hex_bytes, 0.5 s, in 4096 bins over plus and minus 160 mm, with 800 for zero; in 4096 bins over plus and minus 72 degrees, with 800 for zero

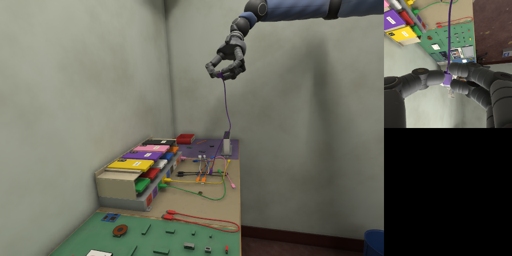R 104 -18 686, -39 71 -59, 83 -1 -56, 6, tips 0 -16 159, 15 9 161, -15 15 161. Base. Camera 1200, -1 23 97, 100 5 0

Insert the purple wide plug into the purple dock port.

83B83686E7F88067E9FFF800800800800800800800800800800800800
